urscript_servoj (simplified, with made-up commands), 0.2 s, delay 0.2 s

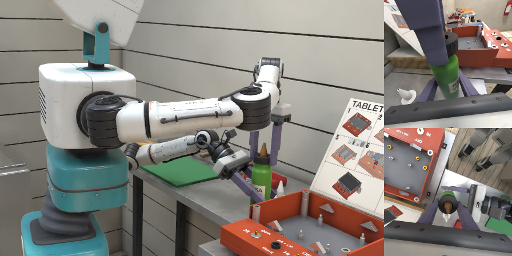R joints 97 21 -83 75 -86 101 -151, 530 -101 170, 0 0 -100, -45 89 0, 56. L joints 34 10 -43 96 -135 54 -14, 538 -117 55, 43 -75 -51, -87 -49 -1, 57. Torso joints 399. Base. Camera -167 -1221 572, 38 90 -24, 92 -38 4
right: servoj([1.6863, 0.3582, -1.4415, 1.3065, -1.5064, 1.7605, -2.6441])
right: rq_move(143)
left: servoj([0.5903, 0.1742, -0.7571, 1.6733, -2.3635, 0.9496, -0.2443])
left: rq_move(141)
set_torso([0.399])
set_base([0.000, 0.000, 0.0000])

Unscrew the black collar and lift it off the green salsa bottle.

right: servoj([1.7177, 0.3487, -1.4281, 1.2867, -1.4865, 1.7931, -2.6430])
right: rq_move(154)
left: servoj([0.5918, 0.1741, -0.7546, 1.6704, -2.3561, 0.9518, -0.2435])
left: rq_move(157)
